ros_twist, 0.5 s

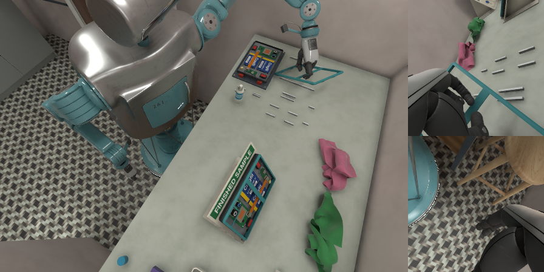R 93 -305 582, -58 -23 -78, 79 5 -61, 96, tips 15 -12 123, 21 106 124, 4 106 125. L 418 499 918, 10 -3 -99, -86 50 -10, 6, tips 18 -40 104, 15 -76 112, 6 -45 63. Base. Camera 590 -195 1544, -33 29 -90, 68 74 -2

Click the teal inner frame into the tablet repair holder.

right_twist: {linear: {x: 0.000, y: 0.000, z: 0.000}, angular: {x: 0.00, y: 0.00, z: 0.00}}
right_gripper: {position: 0.096}
right_thumb: {thumb_x: 0.000, thumb_y: 0.000, thumb_z: 0.000}
right_index: {index_x: 0.000, index_y: 0.000, index_z: 0.000}
right_middle: {middle_x: 0.000, middle_y: 0.000, middle_z: 0.000}
left_twist: {linear: {x: 0.030, y: 0.003, z: 0.035}, angular: {x: 0.00, y: -0.09, z: 0.05}}
left_gripper: {position: 0.000}
left_thumb: {thumb_x: 0.000, thumb_y: 0.002, thumb_z: 0.001}
left_index: {index_x: 0.000, index_y: 0.000, index_z: 0.000}
left_middle: {middle_x: 0.000, middle_y: 0.000, middle_z: 0.002}
cmd_vel: {linear: {x: 0.000, y: 0.000}, angular: {z: 0.000}}
